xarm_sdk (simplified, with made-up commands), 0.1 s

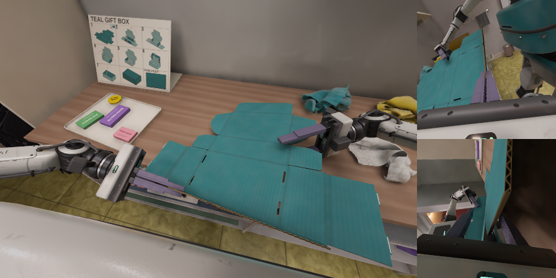R 433 -150 91, -37 90 -22, -11 -28 -95, 70. L 259 114 84, -4 -96 -27, -95 13 -30, 2. Base. Head 11 52. Camera 144 15 459, 61 12 -78, 20 -98 0
right.set_servo_cartesian([433.1, -149.6, 91.4, -103.2, 11.9, 19.6])
right.set_gripper_position(463)
left.set_servo_cartesian([258.9, 114.4, 83.9, -132.1, -66.4, -143.0])
left.set_gripper_position(16)
base.move(0.0, 0.0, 0.0)
head.move(11.5, 51.7)

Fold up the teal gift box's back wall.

right.set_servo_cartesian([433.1, -149.5, 91.1, -103.3, 11.8, 19.6])
right.set_gripper_position(198)
left.set_servo_cartesian([259.1, 114.4, 83.9, -131.7, -66.9, -143.3])
left.set_gripper_position(2)
base.move(0.1, 0.0, 0.0)
head.move(11.6, 51.5)
